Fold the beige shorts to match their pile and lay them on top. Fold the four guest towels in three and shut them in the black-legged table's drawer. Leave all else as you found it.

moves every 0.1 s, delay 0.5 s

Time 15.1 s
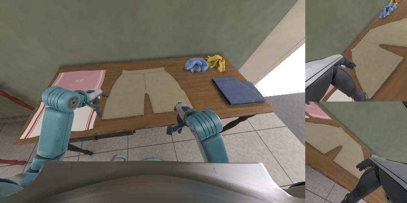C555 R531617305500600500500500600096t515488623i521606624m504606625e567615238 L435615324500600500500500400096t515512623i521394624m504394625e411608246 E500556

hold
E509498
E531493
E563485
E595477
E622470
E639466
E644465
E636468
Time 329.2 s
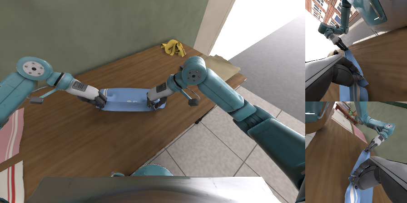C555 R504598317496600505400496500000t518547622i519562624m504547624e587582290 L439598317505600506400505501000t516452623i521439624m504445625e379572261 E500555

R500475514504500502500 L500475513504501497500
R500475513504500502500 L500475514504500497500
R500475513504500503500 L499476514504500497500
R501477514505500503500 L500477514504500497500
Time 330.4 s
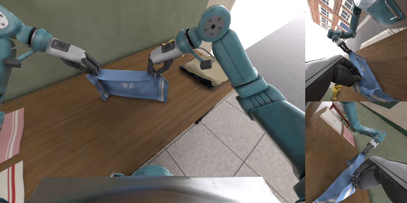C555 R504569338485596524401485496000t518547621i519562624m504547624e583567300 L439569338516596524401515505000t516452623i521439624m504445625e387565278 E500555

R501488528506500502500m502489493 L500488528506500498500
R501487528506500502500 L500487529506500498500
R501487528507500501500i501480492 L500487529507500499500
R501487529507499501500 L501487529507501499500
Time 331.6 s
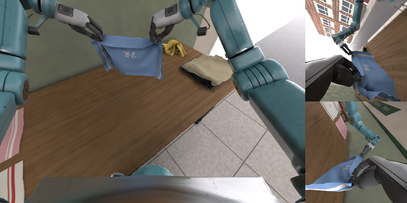C555 R505552375477584548403480488000t519549621i523562624m504543623e571551307 L439552376524585548403520513000t516452623i521439624m504445625e406547299 E500555

R500499502
hold
hold
hold
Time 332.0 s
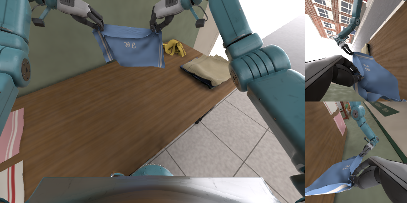C555 R505548386474580554403479486000t518549621i521563624m504543623e565543309 L440547387527580554404522516000t516452623i521439624m504445625e416532303 E500555

hold
hold
hold
hold
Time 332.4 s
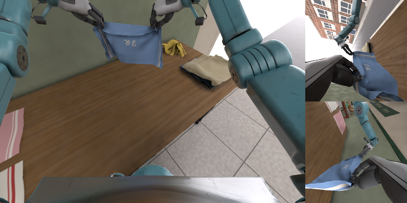C555 R505547387474579556403479485000t518549621i521563624m504543623e565543309 L440547388527580554404522515000t516452623i521439624m504445625e416532303 E500555

hold
hold
hold
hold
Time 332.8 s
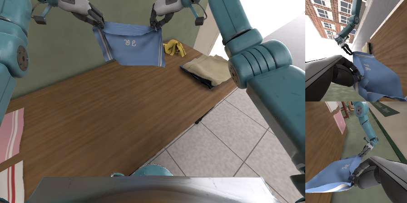C555 R505547387474579556403479485000t518549621i521563624m504543623e565543309 L439547388527580554404522515000t516452623i521439624m504445625e416532303 E500555

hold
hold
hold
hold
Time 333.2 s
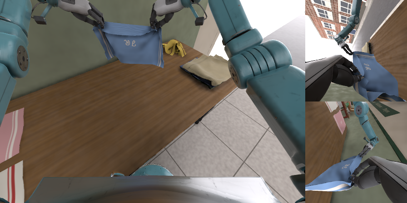C555 R505547387474579556403479485000t518549621i521563624m504543623e565543309 L439547388527580554404522515000t516452623i521439624m504445625e416532303 E500555

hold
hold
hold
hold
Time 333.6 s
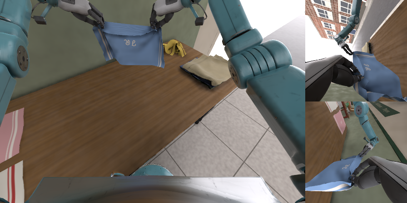C555 R505547387474579556403479485000t518549621i521563624m504543623e565543309 L439547388527580554404522515000t516452623i521439624m504445625e416532303 E500555

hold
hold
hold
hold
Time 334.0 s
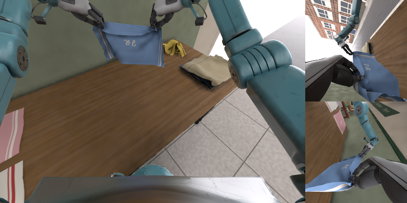C555 R505547387474579556403479485000t518549621i521563624m504543623e565543309 L439547388527580554404522515000t516452623i521439624m504445625e416532303 E500555

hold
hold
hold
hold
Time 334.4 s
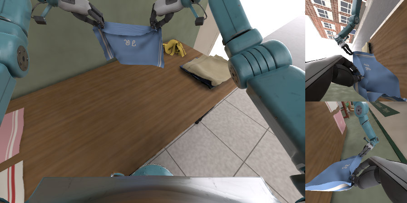C555 R505547387474579556403479485000t518549621i521563624m504543623e565543309 L439547388527580554404522515000t516452623i521439624m504445625e416532303 E500555

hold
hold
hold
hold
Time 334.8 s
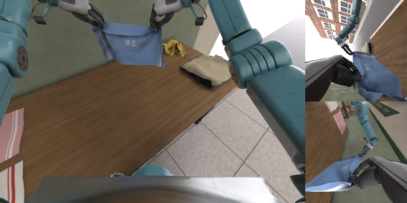C555 R505547387474579556403479485000t518549621i521563624m504543623e565543309 L439547388527580554404522515000t516452623i521439624m504445625e416532303 E500555

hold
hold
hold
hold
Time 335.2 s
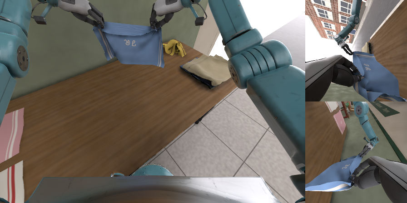C555 R505547387474579556403479485000t518549621i521563624m504543623e565543309 L439547388527580554404522515000t516452623i521439624m504445625e416532303 E500555

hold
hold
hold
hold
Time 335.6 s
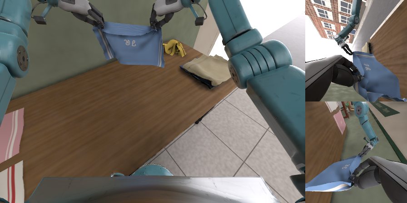C555 R505547387474579556403479485000t518549621i521563624m504543623e565543309 L439547388527580554404522515000t516452623i521439624m504445625e416532303 E500555

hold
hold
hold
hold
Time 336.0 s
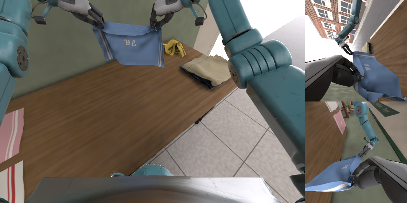C555 R505547387474579556403479485000t518549621i521563624m504543623e565543309 L439547388527580554404522515000t516452623i521439624m504445625e416532303 E500555

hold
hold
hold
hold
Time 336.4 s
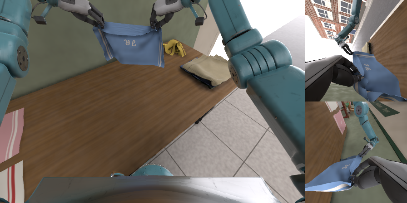C555 R505547387474579556403479485000t518549621i521563624m504543623e565543309 L439547388527580554404522515000t516452623i521439624m504445625e416532303 E500555

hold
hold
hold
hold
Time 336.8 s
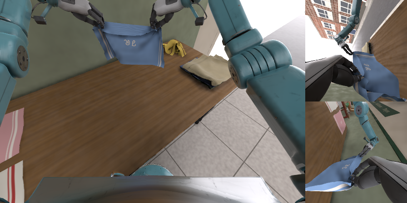C555 R505547387474579556403479485000t518549621i521563624m504543623e565543309 L439547388527580554404522515000t516452623i521439624m504445625e416532303 E500555

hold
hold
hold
R500508500 L500508500501500500500
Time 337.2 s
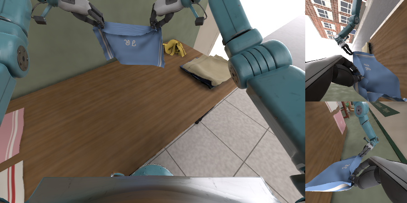C555 R505547387474579556403479485000t518549621i521563624m504543623e565543309 L439547388527580554404522515000t516452623i521439624m504445625e416532303 E500555

R500516500 L500516501
R500521501 L500522501
R500521500 L500520501
R500520500 L500520500
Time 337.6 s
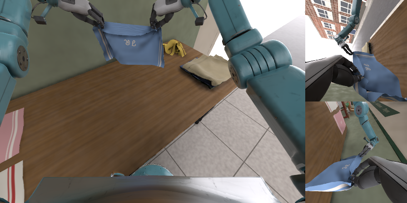C555 R505547387474579556403479485000t518549621i521563624m504543623e565543309 L439547388527580554404522515000t516452623i521439624m504445625e416532303 E500555

R500520500 L500520500
R500521500 L500521500501500500500
R500519499 L500520499
R500514493498500500500 L500514493499500501500
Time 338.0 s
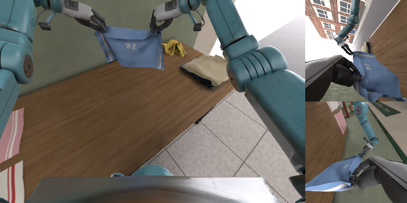C555 R505554388474579556403479486000t518549621i521563624m504543623e566548308 L440554388527579555404521516000t516452623i521439624m504445625e414539302 E500555

R500508486497500499500 L500507486497500501500
R499504481497500499500 L500504482497499501500e481518489
R499503481496501499500 L500504480497499501500e481517488
R500504482496501499500 L500505480496500501500
